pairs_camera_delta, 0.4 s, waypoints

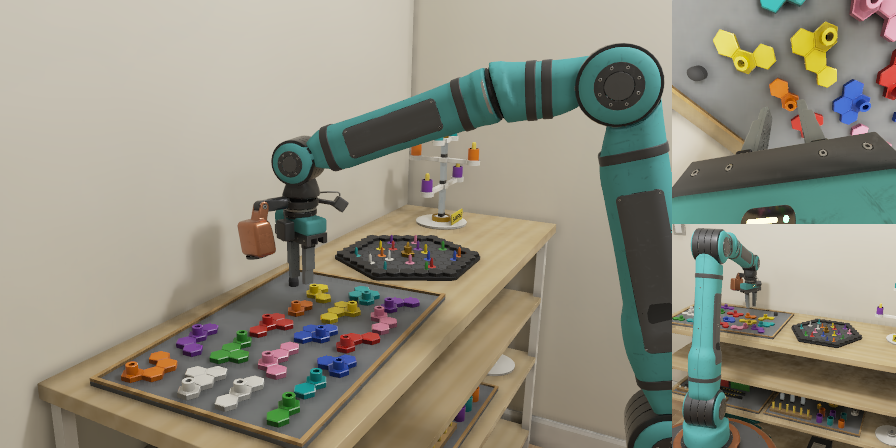R -68 97 1271, 0 96 27, 61 21 -77, 36. Camera 511, 0 -97 -26

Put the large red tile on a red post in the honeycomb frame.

position x=-58 y=+35 z=-77 rotation rx=-0.3 ry=-0.1 rz=+0.2
